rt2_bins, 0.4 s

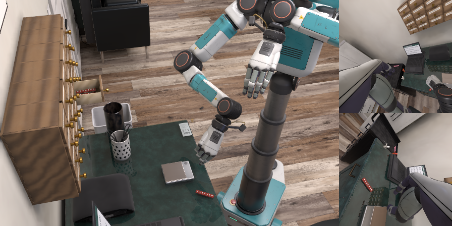R 507 -123 163, 9 -40 -91, 96 28 -2, 14, tips 15 24 122, 15 71 123, 6 36 87, -9 31 79, -19 32 71. L 451 -2 537, 0 0 -100, -100 0 0, 93, tips 15 10 122, 21 -103 119, 4 -105 123, -13 -106 119, -28 -101 98. Camera 1315 234 1178, -63 -40 -67, -53 85 0

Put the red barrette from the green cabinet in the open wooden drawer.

0 153 154 74 97 115 117 216 128 128 128 128 128 128 128 128 128 128 128 128 128 128 128 128 128 128 128 128 128 0 128 128 128 128 128 128 128 128 128 128 128 128 128 128 128
